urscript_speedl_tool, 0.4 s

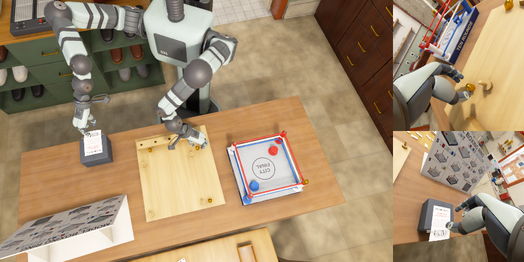R -438 945 426, 1 100 0, -38 0 -92, 19, tips 13 17 105, 13 61 105, 5 36 62, -8 34 55. L -7 1090 406, 0 100 1, -99 0 16, 31, tips 12 -18 104, 20 -61 105, 6 -62 105, -9 -34 55. Base. Camera 1137, -1 92 40, 100 1 0

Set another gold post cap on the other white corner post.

speedl(in_tool([0.000, 0.000, 0.000, 0.00, 0.00, 0.00]), a=5) # right
rq_move(196) # right
set_thumb([0.000, 0.000, 0.000]) # right
set_index([0.000, 0.000, 0.000]) # right
set_middle([0.000, 0.000, 0.000]) # right
set_ring([0.000, 0.000, 0.000]) # right
speedl(in_tool([0.000, -0.002, 0.051, 0.00, 0.00, 0.00]), a=5) # left
rq_move(158) # left
set_thumb([0.000, 0.000, 0.000]) # left
set_index([0.000, 0.000, 0.000]) # left
set_middle([0.000, 0.000, 0.000]) # left
set_ring([0.000, 0.000, 0.000]) # left
set_base([0.000, 0.000, 0.000])
